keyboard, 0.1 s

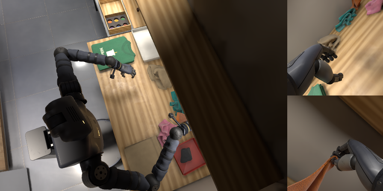R 419 1028 207, 54 78 30, 69 -62 38, 0, tips 17 48 122, 22 59 127, 3 53 125, -12 49 122, -28 55 108. L -32 1213 559, 9 100 -1, -100 9 4, 50, tips 15 -14 124, 21 -79 125, 4 -79 125, -13 -79 122, -28 -81 110. Base. Camera 2136, 7 95 32, 100 -7 0

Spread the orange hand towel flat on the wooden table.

R> a4 r6 w4
